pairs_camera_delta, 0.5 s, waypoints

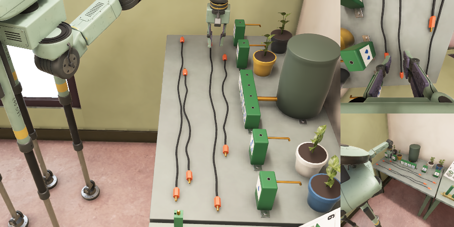R 176 -280 1503, 1 71 71, -99 -8 9, 30. Base. Camera 905, -1 -74 -67

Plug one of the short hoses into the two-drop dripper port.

position x=+44 y=+35 z=+50 rotation rx=+0.3 ry=+1.0 rz=+0.8
